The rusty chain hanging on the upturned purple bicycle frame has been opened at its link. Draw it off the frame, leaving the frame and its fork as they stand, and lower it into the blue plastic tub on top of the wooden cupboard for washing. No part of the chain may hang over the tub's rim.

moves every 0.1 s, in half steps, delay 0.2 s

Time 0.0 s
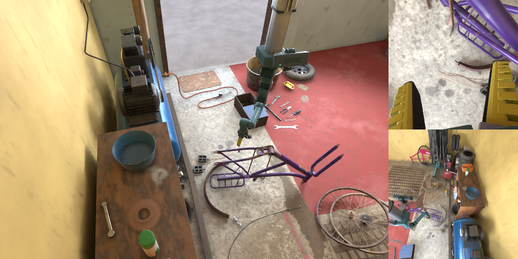C548 R598934595506600493432499426092e639869658

hold
R502490502
R505474508
R507456509
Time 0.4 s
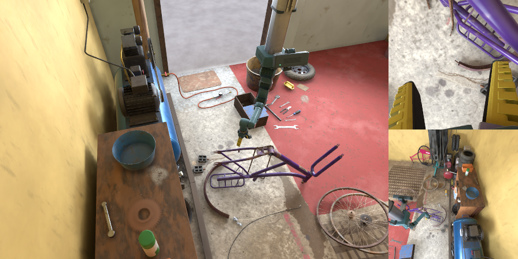C548 R598933595506600493432499427092e640869659

R511442509
R512442503498484504500
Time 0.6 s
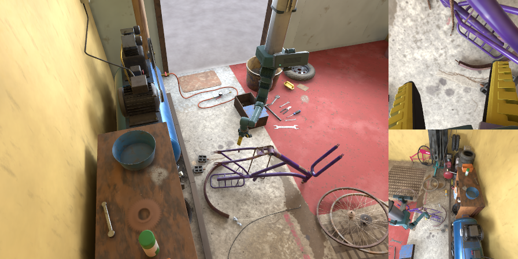C548 R598928596505600493432498427092e640869660

R512452495497460510500
R511460493497444514500
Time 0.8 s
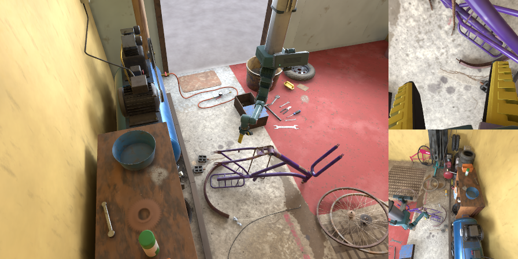C548 R600922596504600492436497424092e641868662

R513464491497438516497
R513464487497438516500
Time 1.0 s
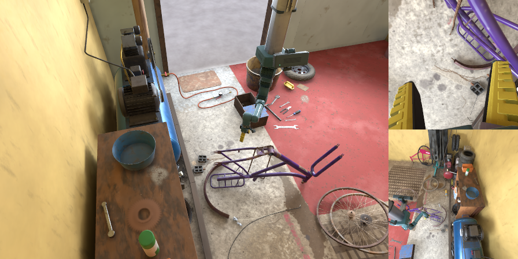C548 R601917596500600491453492412092e641868664

R515464487497438516495
R517464485499438518500
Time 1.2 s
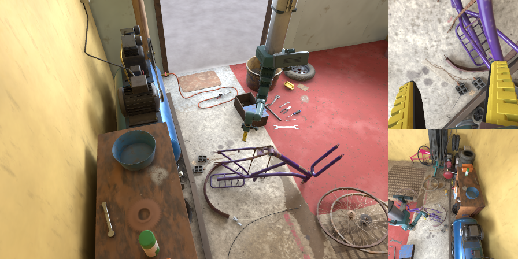C548 R603913594496599490476489404089e641867665

R519466484501438518495
R519468484503438518500
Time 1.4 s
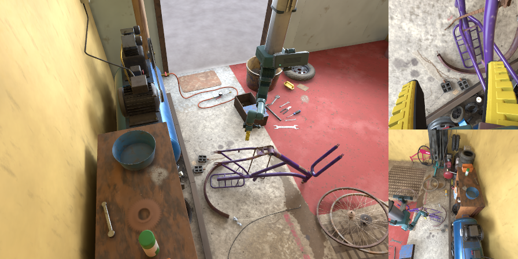C548 R604909593492599488500488401085e641867666

R521468484504438520496
R523470486506438520500
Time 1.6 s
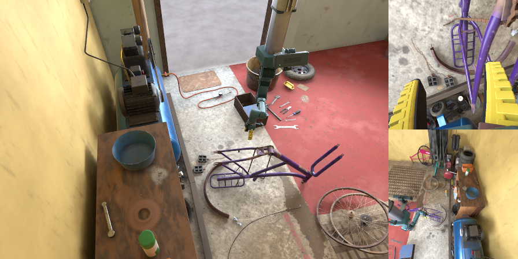C548 R607905591488598486524490404080e640867666

R525472488506440520495
R527474488508440521500
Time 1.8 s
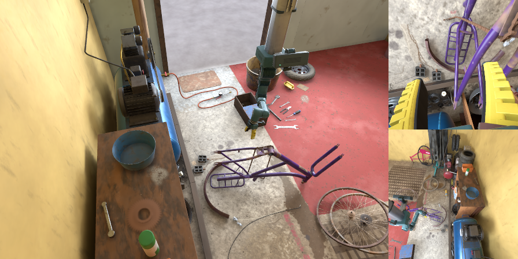C548 R608903590484598485542493409077e640866667

R529476488510440521495
R531478485510440521500
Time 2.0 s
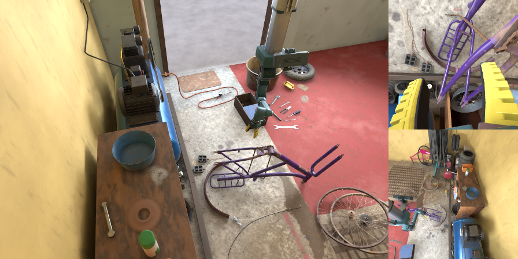C548 R611900589480597483562499421073e639866667

R531482485512440523495
R533486487514442523500
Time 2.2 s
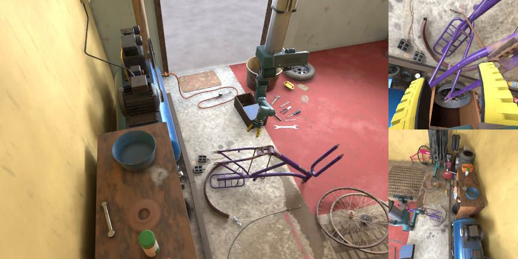C548 R615896587475595481581510442068e637866667

R535488485514442523495
R535490483516442523500
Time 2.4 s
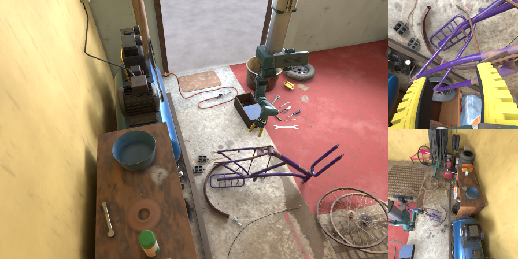C548 R619895585471594480590521462064e636866667

R535492483518442525495
R537494483518444525500
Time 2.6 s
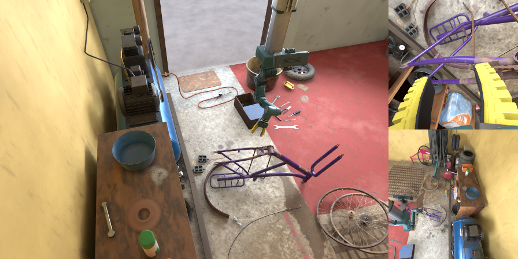C548 R623894584467592479594531485060e636866665

R537498485520444524495
R535502485520444526500
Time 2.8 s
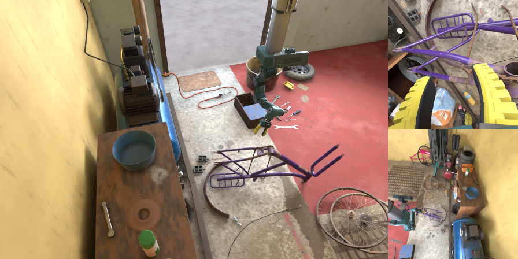C548 R627893582462590477591540507056e636866663

R535502483522446526495
R537504485524446526500
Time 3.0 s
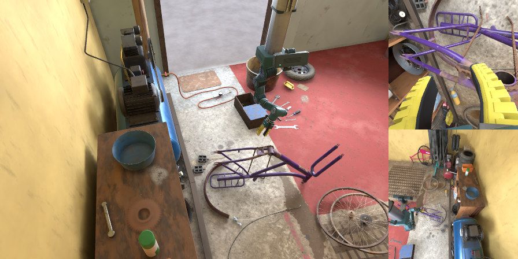C548 R631893580458588476583548530052e636866661

R537508483524446526495
R535510485526448526500
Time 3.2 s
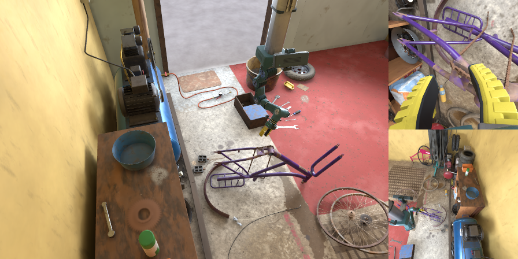C548 R635893578454585475570552550048e637866659

R535510485526448528496
R533512485526452526500
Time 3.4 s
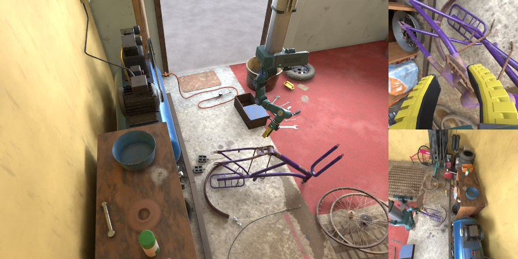C548 R639894577451583474552552567044e638866657

R529512488524456524497
R523510490522464520500
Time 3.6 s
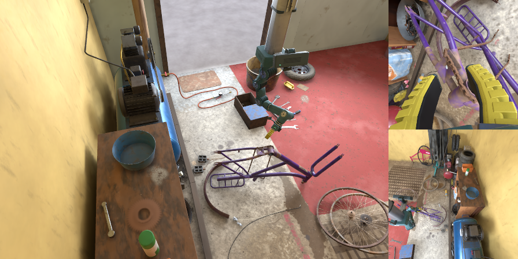C548 R643895575447580473533549581041e640866655

R519510492517472517500
R515508493513478513500
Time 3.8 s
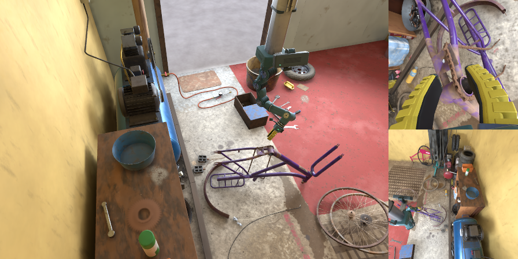C548 R645897574445578472517544588039e641866653

R510506495511484507500
R504502498506492504500
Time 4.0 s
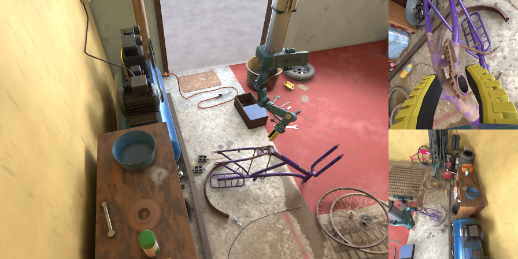C548 R647898573443577471507540591039e642866652

R502500500502498502497
hold
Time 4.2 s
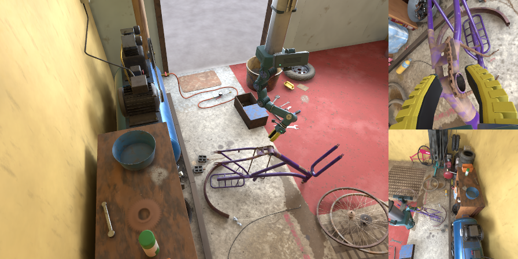C548 R648898573443577471503537593039e643866652

hold
hold
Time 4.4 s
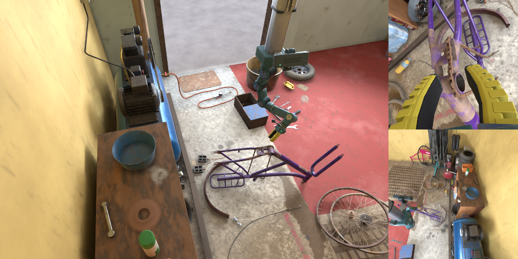C548 R648898573442576471503537593037e643866651

hold
R491512493
R483524483500498500496
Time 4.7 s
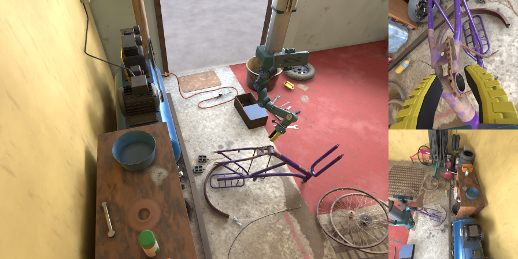C548 R648898573442577471503537593037e643866651

R474534478
R470538476498498498496
